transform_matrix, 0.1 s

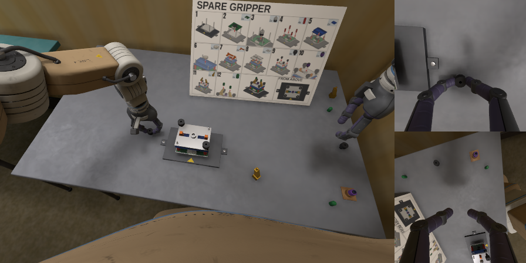R 303 -394 217, 0 0 -100, -85 52 0, 27, tips 0 -22 145, 0 22 146. L 448 138 25, 0 0 -100, 15 99 0, 15, tips 0 17 145, 0 -15 146. Base. Head -5 60. Camera 87 -8 624, 50 -4 -87, -8 -100 0
right matrix: -0.519 -0.855 0.002 0.303 -0.855 0.519 0.003 -0.394 -0.004 0.000 -1.000 0.217; gripper: 0.027; thumb: 0.000 -0.022 0.145; index: 0.000 0.022 0.146
left matrix: -0.989 0.150 0.002 0.448 0.150 0.989 0.002 0.138 -0.001 0.002 -1.000 0.025; gripper: 0.015; thumb: 0.000 0.017 0.145; index: 0.000 -0.015 0.146
base: 0.000 0.000 0.000
head: -0.085 1.046

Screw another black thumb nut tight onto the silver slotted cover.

left matrix: -0.994 0.107 0.000 0.443 0.107 0.994 0.003 0.132 0.000 0.003 -1.000 0.045; gripper: 0.001; thumb: 0.000 0.001 0.139; index: 0.000 0.009 0.135
